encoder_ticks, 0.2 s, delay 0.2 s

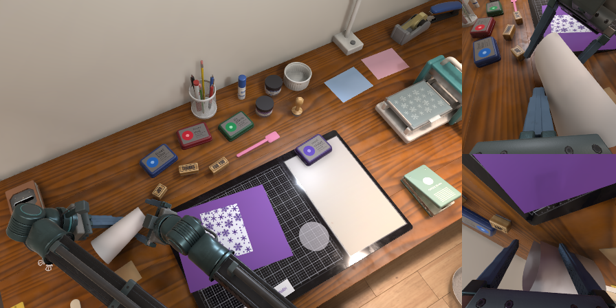R joints -67 138 167 4 -45 -28, 381 639 34, 23 66 -71, -96 5 -27, 80. L joints 73 125 158 38 -112 -116, 356 697 29, 43 -53 -73, -77 -63 0, 0. Torso joints 475. Camera 116 321 995, 47 14 -87, 28 -96 0
1286,138,167,2090,1533,1730,80,2875,125,158,2481,771,734,0,475

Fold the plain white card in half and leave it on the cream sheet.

1288,139,167,2100,1534,1709,80,2875,125,158,2481,771,734,0,475
